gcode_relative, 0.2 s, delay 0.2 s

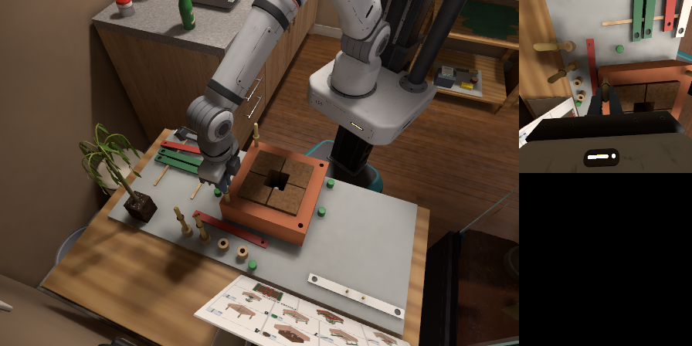R 645 31 174, -1 1 -100, -91 -41 0, 11. Camera 857 387 797, -39 -42 -82, -72 70 -1

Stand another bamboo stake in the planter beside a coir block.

G91 G1 X0.0 Y0.0 Z0.0 A0.0 B0.0 C0.0 S25.9
